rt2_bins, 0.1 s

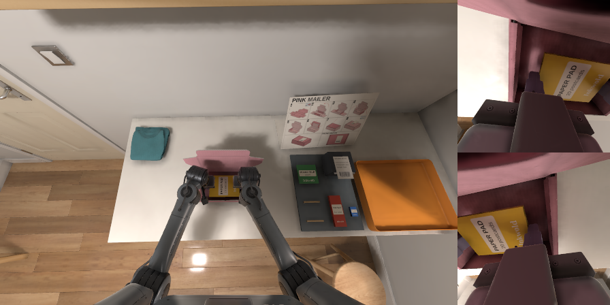R 381 -61 52, 0 7 -100, 1 -100 -7, 0. L 380 105 53, -1 -7 -100, 1 -100 7, 0. Base. Head 0 69. Camera 216 0 932, 36 0 -93, 0 -100 0

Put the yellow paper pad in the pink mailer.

0 128 128 120 128 128 128 255 128 128 120 128 128 128 254 128 128 128 128 128
